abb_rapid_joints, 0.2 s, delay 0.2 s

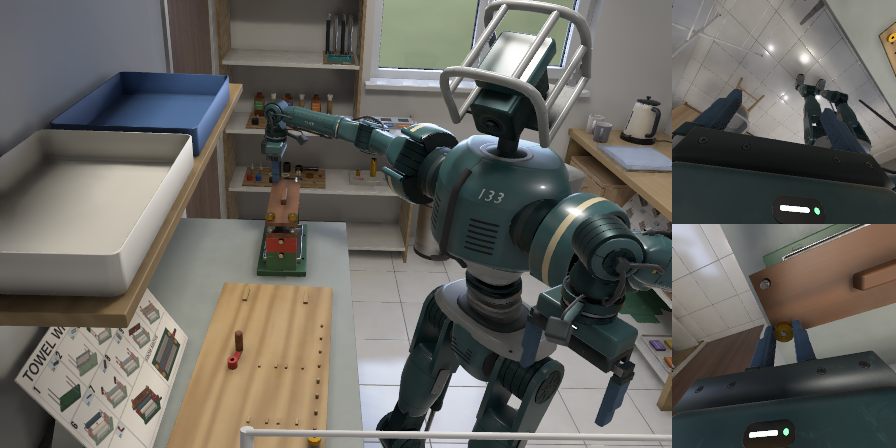R joints 117 112 -102 61 -105 97 166, 142 -767 195, 0 0 -100, 60 80 0, 24. L joints 19 104 6 121 115 -103 33, 298 388 370, 0 0 -100, 0 -100 0, 110. Torso joints 486. Base. Camera 864 690 887, -48 -74 -47, -85 53 4
T_ROB_R: MoveAbsJ [117.3,111.6,-102.5,60.9,-104.9,96.6,166.1], vmax, fine, tool0;
T_ROB_R: g_MoveTo 24.1;
T_ROB_L: MoveAbsJ [19.0,104.0,5.5,121.3,114.9,-103.4,32.7], vmax, fine, tool0;
T_ROB_L: g_MoveTo 110.0;
Set_torso [486.2];
Set_base [0.0,0.0,0.0];

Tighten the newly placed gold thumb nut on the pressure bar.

T_ROB_R: MoveAbsJ [118.2,111.6,-102.4,60.9,-105.6,97.2,161.2], vmax, fine, tool0;
T_ROB_R: g_MoveTo 39.1;
T_ROB_L: MoveAbsJ [18.7,104.3,5.9,121.2,115.2,-103.4,32.6], vmax, fine, tool0;
Set_torso [484.6];
